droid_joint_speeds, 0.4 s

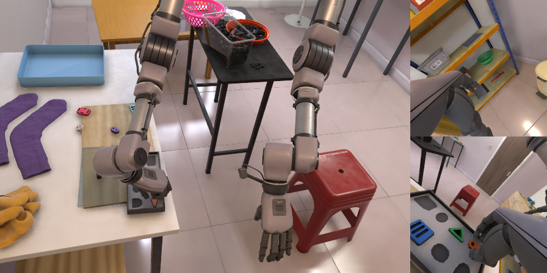R joints 28 14 43 48 -91 -119, 444 -308 47, -1 3 -100, -23 97 3, 23, tips 15 27 125, 22 66 125, 5 65 126, -11 41 61, -27 39 56. L joints 35 -17 39 153 40 -160, 622 -23 104, 0 0 -100, -100 0 0, 96, tips 15 12 123, 26 -105 124, 5 -106 125, -16 -106 122, -40 -102 103. Torso joints 650. Base. Camera 1082 -308 916, -71 14 -69, 8 99 12

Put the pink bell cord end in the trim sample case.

[-0.77, 0.20, 1.22, 0.24, -0.36, 0.21, 0.65, 0.000, -0.004, 0.000, 0.000, 0.003, 0.000, 0.000, 0.004, 0.000, 0.000, -0.003, 0.006, -0.001, -0.001, 0.007, 0.01, 0.00, -0.01, 0.00, 0.00, 0.00, 0.00, 0.000, 0.000, 0.000, 0.000, 0.000, 0.000, 0.000, 0.000, 0.000, 0.000, 0.000, 0.000, 0.000, 0.000, 0.000, 0.000, 0.000, 0.000, 0.000]
